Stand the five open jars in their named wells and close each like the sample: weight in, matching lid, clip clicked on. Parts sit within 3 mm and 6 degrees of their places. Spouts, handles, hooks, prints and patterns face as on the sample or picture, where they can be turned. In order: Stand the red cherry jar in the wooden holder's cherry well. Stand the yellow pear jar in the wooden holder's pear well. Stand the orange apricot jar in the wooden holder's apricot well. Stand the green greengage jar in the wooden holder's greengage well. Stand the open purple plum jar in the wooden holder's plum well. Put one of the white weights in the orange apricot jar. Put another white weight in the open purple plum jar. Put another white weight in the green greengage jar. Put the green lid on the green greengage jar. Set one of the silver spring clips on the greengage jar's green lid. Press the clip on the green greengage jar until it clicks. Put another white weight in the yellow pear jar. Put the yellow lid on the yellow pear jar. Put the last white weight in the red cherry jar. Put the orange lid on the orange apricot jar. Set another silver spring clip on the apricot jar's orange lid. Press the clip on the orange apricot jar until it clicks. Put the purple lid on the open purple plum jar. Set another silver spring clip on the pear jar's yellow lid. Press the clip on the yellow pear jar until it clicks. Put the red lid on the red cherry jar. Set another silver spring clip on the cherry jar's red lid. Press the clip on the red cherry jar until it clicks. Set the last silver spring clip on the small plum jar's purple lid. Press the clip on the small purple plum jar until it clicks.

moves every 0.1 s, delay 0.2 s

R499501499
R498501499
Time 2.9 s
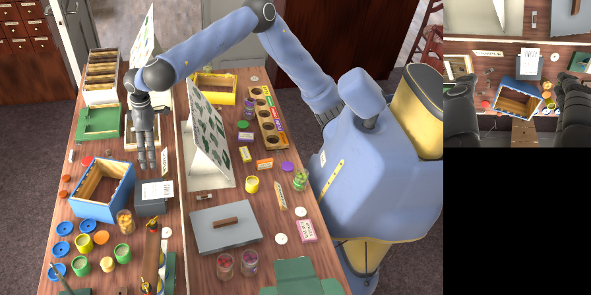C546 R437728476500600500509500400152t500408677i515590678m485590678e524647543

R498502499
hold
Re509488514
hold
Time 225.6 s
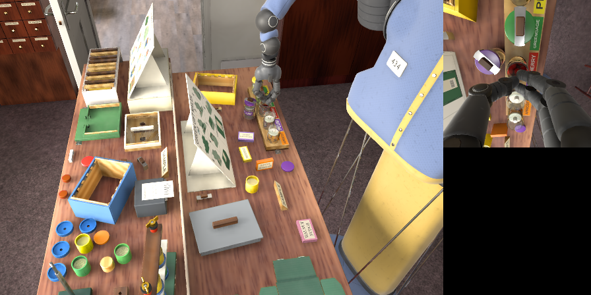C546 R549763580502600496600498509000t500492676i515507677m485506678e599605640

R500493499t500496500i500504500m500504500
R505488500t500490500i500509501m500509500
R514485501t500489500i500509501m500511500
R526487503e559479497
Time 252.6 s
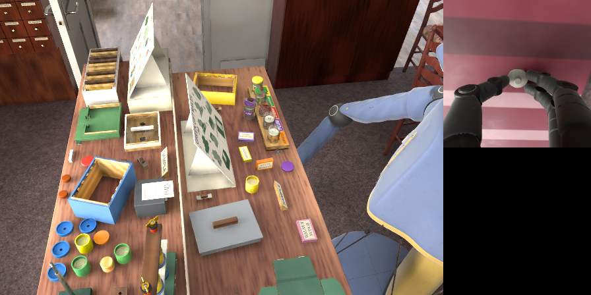C546 R590981579500600500600500510030t500473676i515526678m485526678e647806601

R500503500
hold
Rt500499501
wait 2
R499503500t500499500m500495500
hold
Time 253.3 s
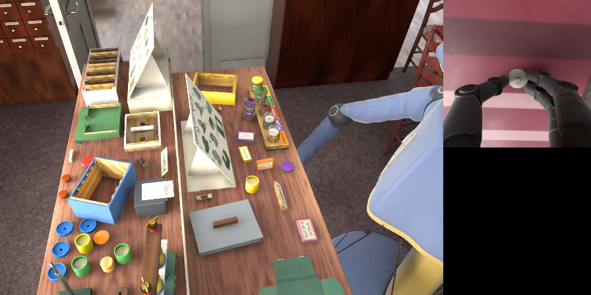C546 R590981579500600500600500510031t500473677i515526678m485526678e647806601

Rm500499500
Rt500504499i500497499m500499499
Rt500506499i500496499m500498499
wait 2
Rm500497499
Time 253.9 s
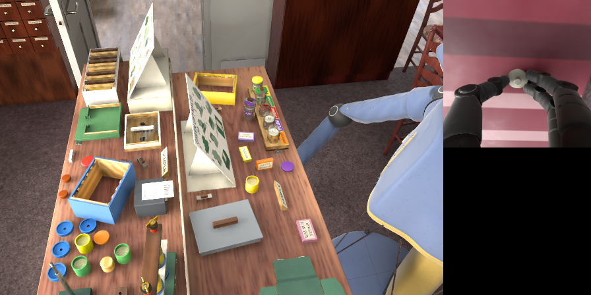C546 R589981579500600500600500510026t500476676i515525678m485524678e647806601

hold
Ri500497499m500497499
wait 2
R500501500
hold
R500501500
Rt500503499i500497500m500497500
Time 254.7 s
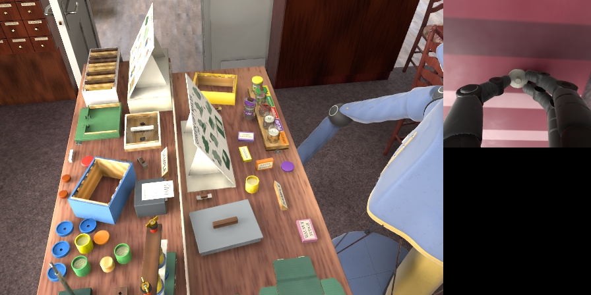C546 R589981579500600500600500510023t500477676i515524677m485522677e647806601

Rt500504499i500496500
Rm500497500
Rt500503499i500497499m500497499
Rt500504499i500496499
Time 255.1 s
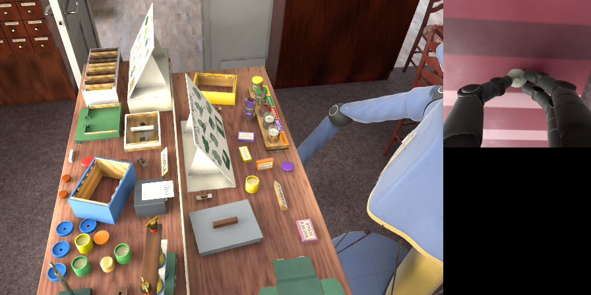C546 R589981579500600500600500510019t500480675i515522677m485520677e647806601

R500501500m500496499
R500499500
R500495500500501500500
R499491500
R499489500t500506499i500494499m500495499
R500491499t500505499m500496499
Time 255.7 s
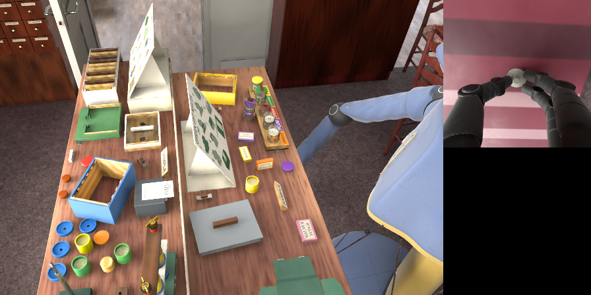C546 R590979579500600500600500509014t500482675i515520677m485518677e648804603

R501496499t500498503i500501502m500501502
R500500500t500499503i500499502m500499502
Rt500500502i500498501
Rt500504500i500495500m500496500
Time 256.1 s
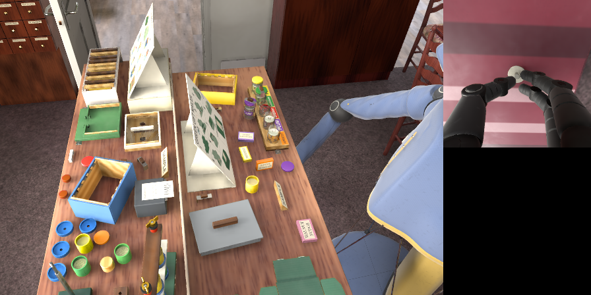C546 R590975579500600500600500509010t500484675i515517677m485516677e648802605

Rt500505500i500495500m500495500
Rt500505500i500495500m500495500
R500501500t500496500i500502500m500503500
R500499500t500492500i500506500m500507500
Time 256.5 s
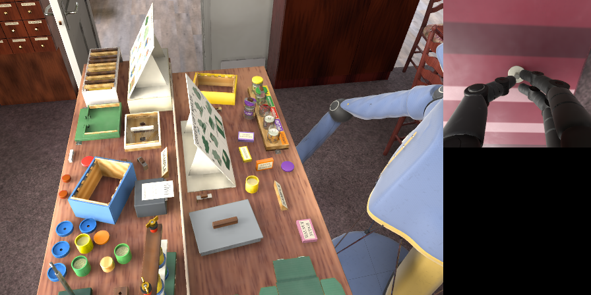C546 R589975579500600500600500509001t500488676i515512678m485512678e648802605

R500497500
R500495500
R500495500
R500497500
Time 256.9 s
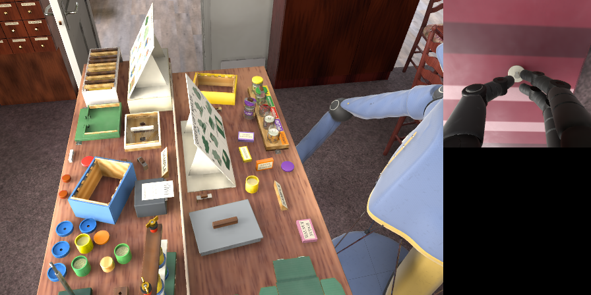C546 R590974579500600500600500509013t500482677i515517678m485517678e648801607

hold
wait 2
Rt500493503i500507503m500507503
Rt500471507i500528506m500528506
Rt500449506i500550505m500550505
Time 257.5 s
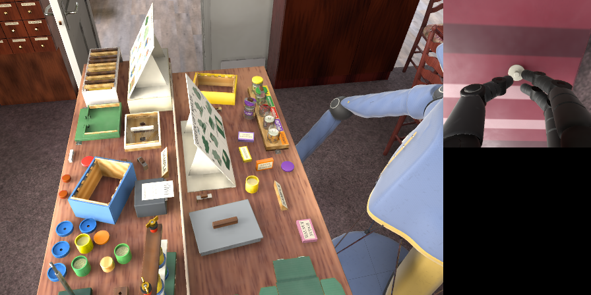C546 R590972579500600500600500509014t500481677i515518678m485518678e649800607

Rt500443498i500553499m500553499
Rt500458494i500546494m500546494
Rt500477494i500528494
Rt500487496i500514496m500514496
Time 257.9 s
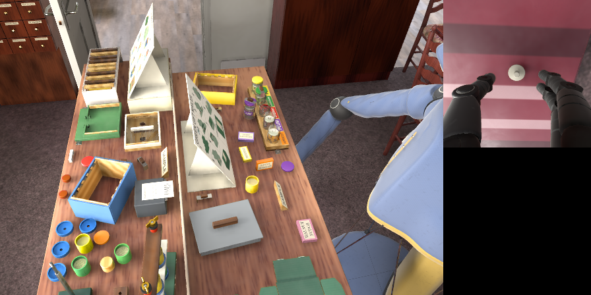C546 R590972579500600500600500509122t500425682i515570683m485570683e649800607

hold
Rt500500499i500499499m500499499
Rt500511500i500490500m500490500
Rt500512500i500489500m500489500
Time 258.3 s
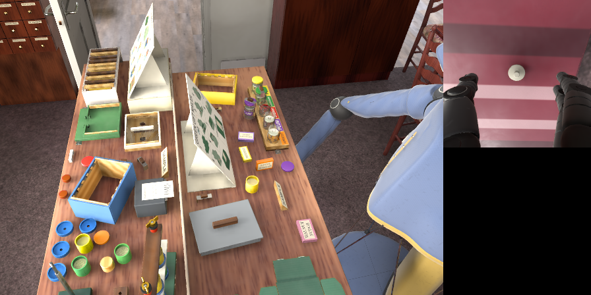C546 R590972579500600500600500509152t500407677i515590678m485590678e649800607

Rt500511499i500489499m500490499
Rt500508499i500490499m500490499
Rt500507500i500489500m500489500
Rt500506500i500488500m500488500
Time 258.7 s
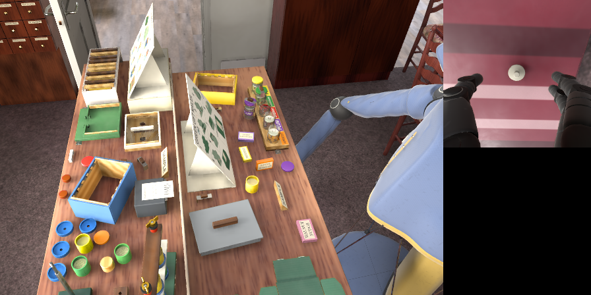C546 R590972579500600500600500509132t500422677i515576678m485577678e649800607

Rt500506500i500488500m500488500
Rt500507500i500488500m500489500
Rt500508500i500488500m500488500
Rt500508500i500488500m500488500
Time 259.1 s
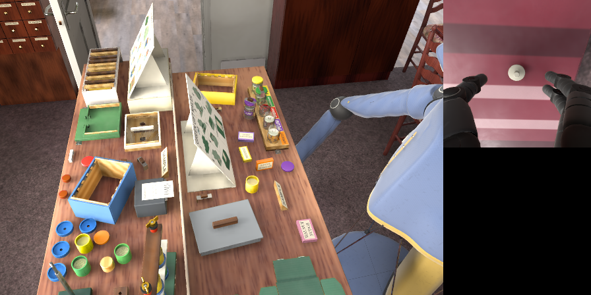C546 R590972579500600500600500509109t500430677i515562678m485562678e649800607

Rt500509500i500488497m500488498
Rt500509500i500488491m500488492
Rt500510500i500487485m500488486
Rt500509500i500490486m500489485
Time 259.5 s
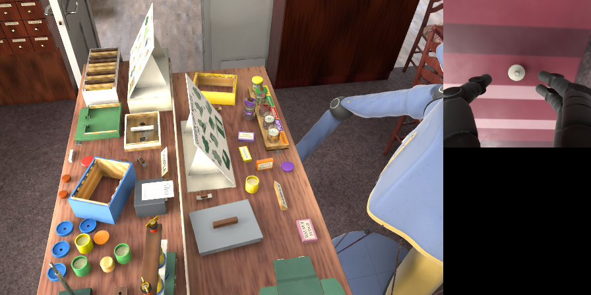C546 R590972579500600500600500509084t500440677i515546676m485547677e649800607

Rt500511495i500496492m500496492
Rt500512489i500498496m500497495
Rt500512485
Rt500510491i500499499
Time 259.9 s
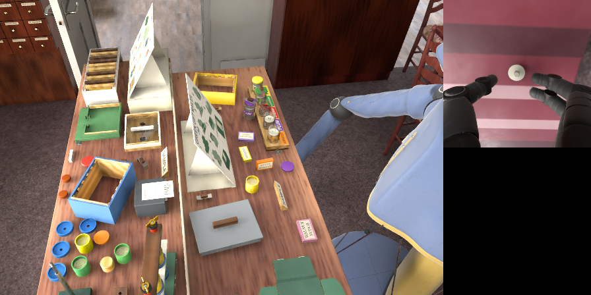C546 R590972579500600500600500509059t500453674i515534661m485535662e649800607

Rt500504501i500497499m500497499
Rt500497503i500500501m500501500
Rt500500495i500501500m500501500
Rt500500497i500499500m500499500
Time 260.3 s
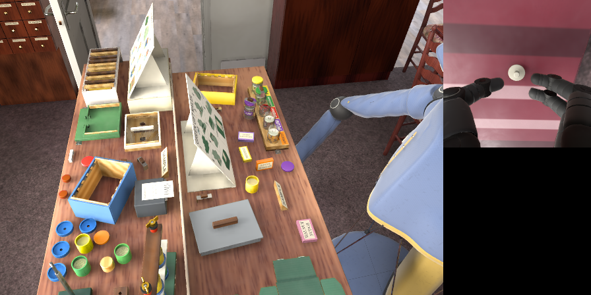C546 R590972579500600500600500509046t500464665i515532660m485532660e649800607

Rt500500498i500501500m500500501
Rt500501497
Ri500501500m500501500
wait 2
R499505501
R500509501
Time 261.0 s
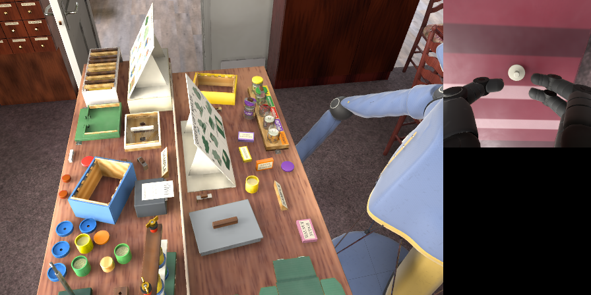C546 R590972579500600500600500509046t500465658i515534660m485533660e649800607

R500517501
R500523502
R500524501500499500500
R500520499
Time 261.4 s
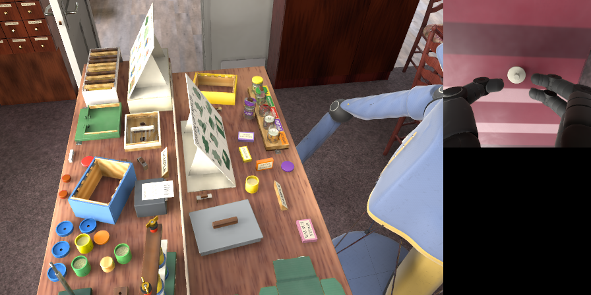C546 R589978580500600500600500509046t500465658i515534660m485534660e648804603

R500514500
R500510500
R500506500
hold
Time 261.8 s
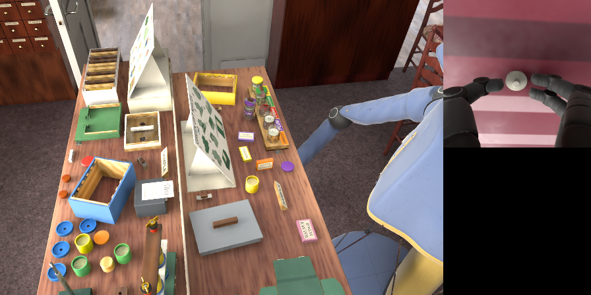C546 R590984580500600500600500510046t500465658i515534660m485534660e647809598

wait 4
R500502500
hold
R500503500
hold
hold
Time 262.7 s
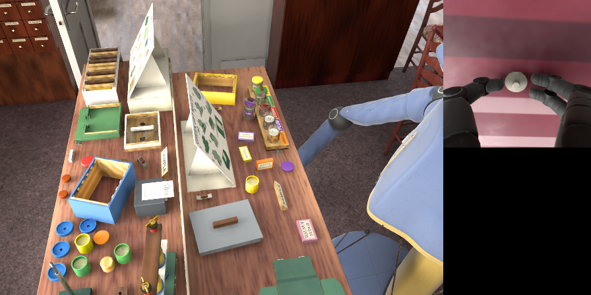C546 R590985579500600500600500510046t500465658i515534660m485534660e647809598

hold
R499503500
R499504500
R500504500
hold
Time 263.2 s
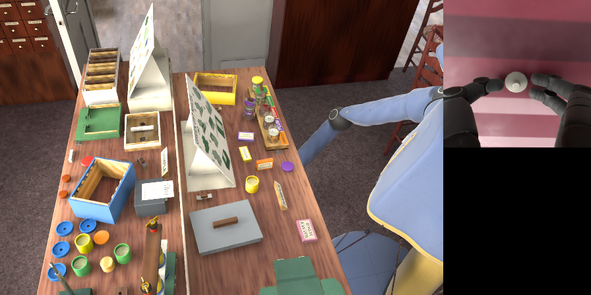C546 R589986579500600500600500510046t500465658i515534660m485534660e647810597

hold
hold
R500502500
R500503500
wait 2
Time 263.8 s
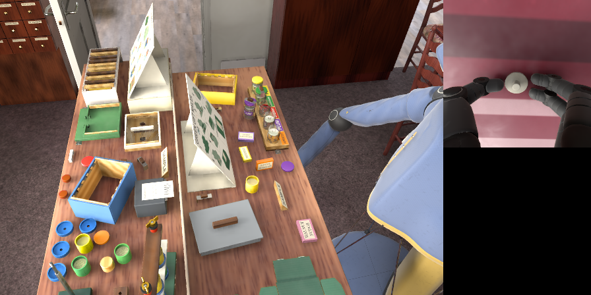C546 R590986579500600500600500510046t500465658i515534660m485533660e647810597

R500503500
R500504500
hold
Rm500500501
Rt500501501i500499500m500499500
Rt500503500i500497500m500497500
Rt500505499i500496499m500496499
Rt500505498i500495499m500495499
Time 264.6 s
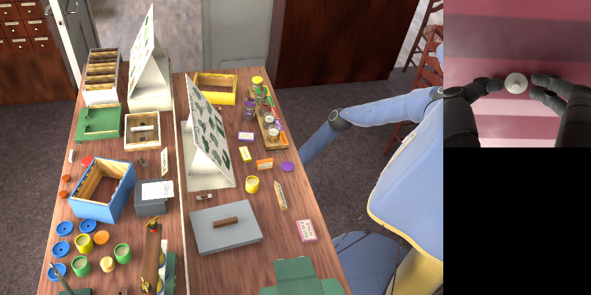C546 R589986579500600500600500510045t500465658i515533660m485533659e647810596

Rt500504499
R500502499i500497500m500497500
Rt500502500
Rt500501501m500499501
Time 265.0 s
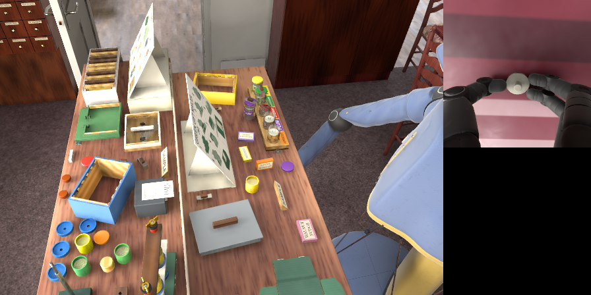C546 R590987579500600500600500510035t500471657i515528659m485528658e647810596

Rm500499501
R500501500t500501500i500498500
R500498500m500498500
R500495500t500502500
R499492501t500503500i500497500m500498500
R499492501
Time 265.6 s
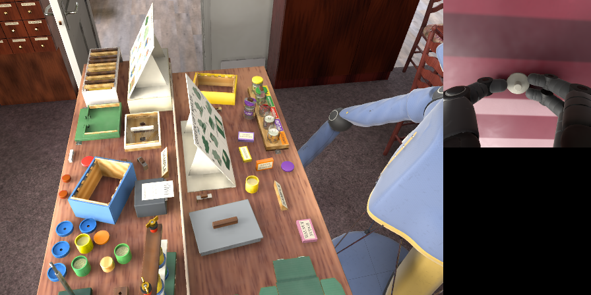C546 R590985579500600500600500510033t500471658i515527659m485527659e647809598

R499492500t500503499m500497500
R500493499i500496499m500497499
R500492500t500504498
R500493501
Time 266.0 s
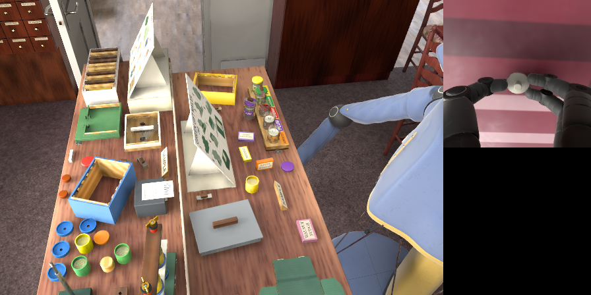C546 R589981579500600500600500510032t500472658i515527660m485526660e647806601

R500496500
hold
R500501500
hold
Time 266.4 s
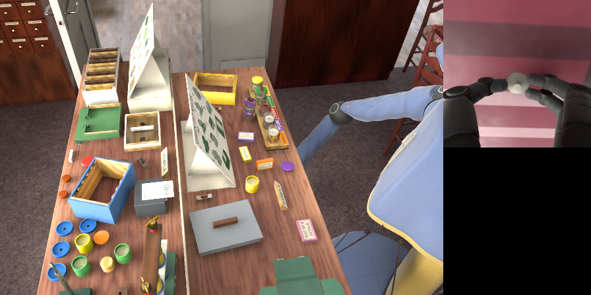C546 R590979579500600500600500510032t500472658i515527660m485526660e648805603

R500501500
R501496500
R502488500500501499500
R504475501
R507463501
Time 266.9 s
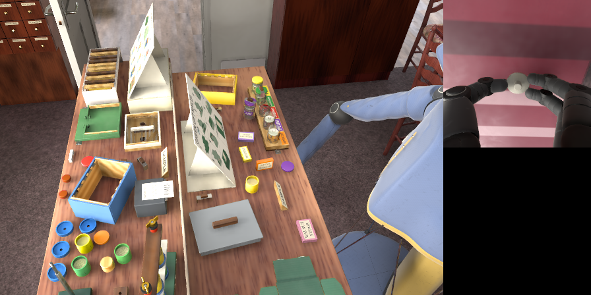C546 R590977580500600500600500510032t500472658i515527660m485526660e649803605

R509453502
R510448502
R511446503
R513446503e520461535
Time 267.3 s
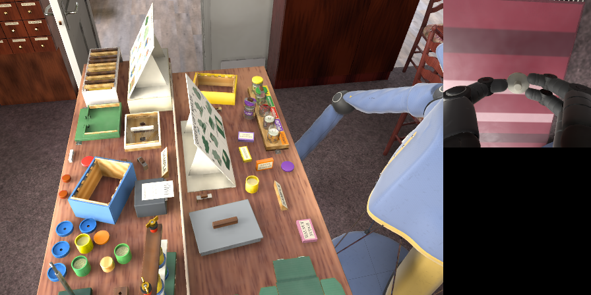C546 R593960580500600500600500509032t500472658i515527660m485526660e654790619

R514446502e521461533
R514446503e522462530
R514445503e524462528
R513447503e524463526
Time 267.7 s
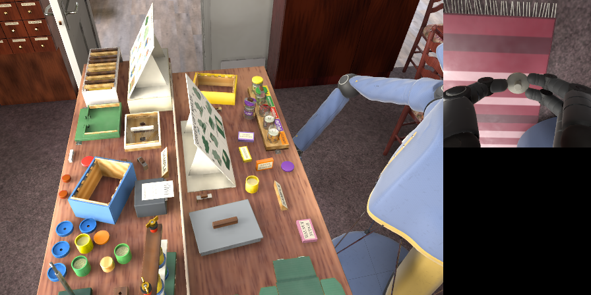C546 R599936581500600500600500509032t500472658i515527660m485526660e662775631

R512447502e523465523
R511446502e522463522
R508444502e521463520
R505444501e520464518
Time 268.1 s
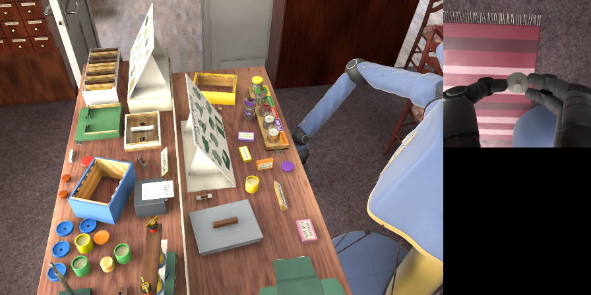C546 R605913582500600500600500509032t500472658i515527660m485526660e669760640

R503444501500500499500e518463516
R501444501e516463514
R499443501e514462512
R498443500m500498500e515464511
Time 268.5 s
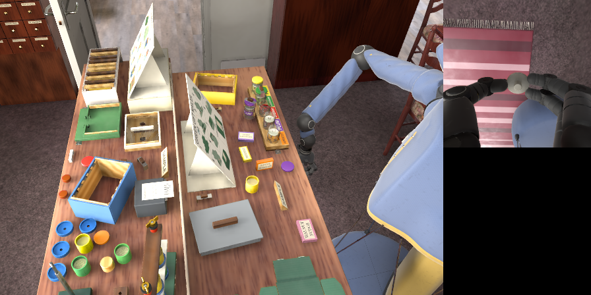C546 R608889582499600500600501509032t500472658i515527660m485526660e674745646

R498443500e515463510
R498444500e515463509
R497443500500499499500e517461509
R498444500499497499500e519463507
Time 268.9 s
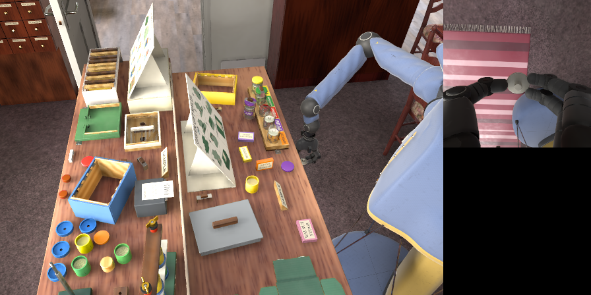C546 R608864583499600500600501509032t500472658i515527660m485526660e676730649

R498444500499496499500e520463507
R498444500500494499500
R498444500500492498500
R497444501500491498500e519462503
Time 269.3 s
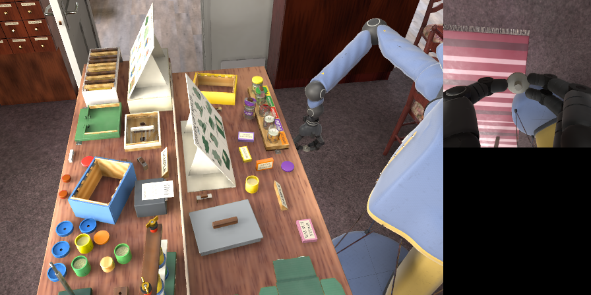C546 R608840583499600500599501513032t500472658i515527660m485526660e679714650

R497443501500491499500e522462502
R497444500500491499500e524463502
R498445500499491499500e525466500
R497444500499490499500e525466499
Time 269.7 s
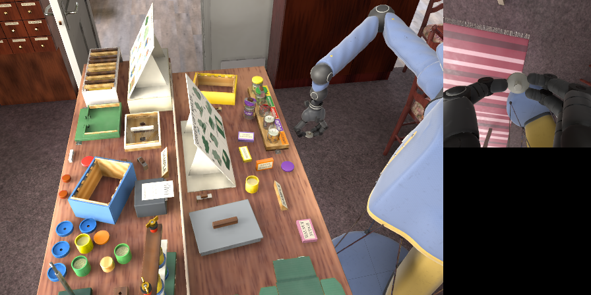C546 R608816583499600500597501526032t500472658i515527660m485526660e682698650

R498445500500490499500e526467499
R497444501500490499500e525468497
R497444501500490499500e526470497
R497444500500490499500e526470496
